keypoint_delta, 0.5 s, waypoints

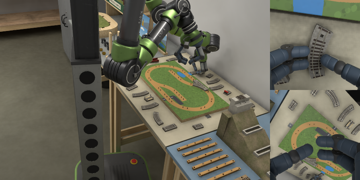R 246 535 1019, 0 100 0, -94 0 34, 5, tips 0 -11 129, 12 10 131, -12 10 131. L 411 807 1428, -1 100 1, -46 -2 89, 16, tips 0 17 129, 12 -16 131, -12 -16 131. Base. Camera 1663, 2 55 83, 100 -4 0

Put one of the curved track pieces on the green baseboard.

R500500500500500500500500500t500499500i500500500m500500500 L500480499508500487494499514t500493497i500504498m500505497 B500500500
